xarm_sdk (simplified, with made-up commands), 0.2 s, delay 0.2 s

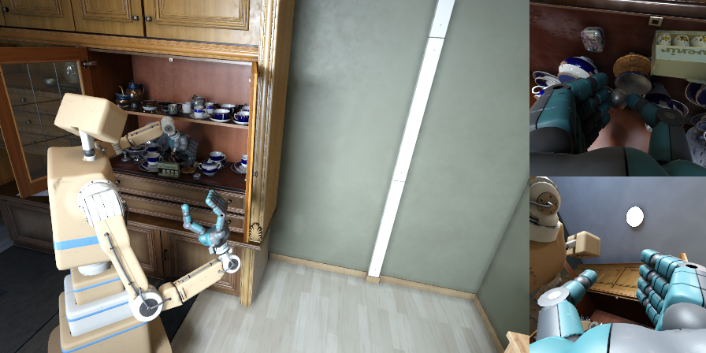R 376 -260 1026, -32 33 89, 80 -42 44, 79, tips 0 -54 180, 43 51 184, 14 51 184, -14 51 184, -43 51 184. L 608 525 903, 49 20 -85, -70 67 -25, 33, tips 0 31 180, 43 -27 183, 14 -27 183, -14 -27 183, -43 -27 183. Camera 13 -1235 1618, 50 76 -41, 85 -53 6
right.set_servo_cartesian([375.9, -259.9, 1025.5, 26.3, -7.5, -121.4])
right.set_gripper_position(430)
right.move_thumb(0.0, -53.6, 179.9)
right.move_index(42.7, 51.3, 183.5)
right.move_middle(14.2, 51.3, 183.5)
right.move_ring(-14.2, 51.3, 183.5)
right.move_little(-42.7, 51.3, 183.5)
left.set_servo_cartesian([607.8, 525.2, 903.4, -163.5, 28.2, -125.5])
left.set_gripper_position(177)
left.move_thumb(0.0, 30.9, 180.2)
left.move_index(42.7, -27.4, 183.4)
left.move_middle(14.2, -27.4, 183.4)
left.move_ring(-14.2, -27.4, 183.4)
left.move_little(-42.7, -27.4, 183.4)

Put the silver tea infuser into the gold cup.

right.set_servo_cartesian([375.7, -259.8, 1025.6, 26.3, -7.5, -121.4])
right.set_gripper_position(435)
right.move_thumb(0.0, -54.2, 179.9)
right.move_index(42.7, 51.2, 183.6)
right.move_middle(14.2, 51.7, 183.6)
right.move_ring(-14.2, 52.3, 183.5)
right.move_little(-42.7, 51.2, 183.6)
left.set_servo_cartesian([601.2, 528.6, 888.6, -163.2, 28.3, -124.8])
left.set_gripper_position(96)
left.move_thumb(0.0, 23.4, 178.5)
left.move_index(42.7, -24.6, 182.7)
left.move_middle(14.2, -23.6, 182.7)
left.move_ring(-14.2, -23.6, 182.7)
left.move_little(-42.7, -24.6, 182.7)
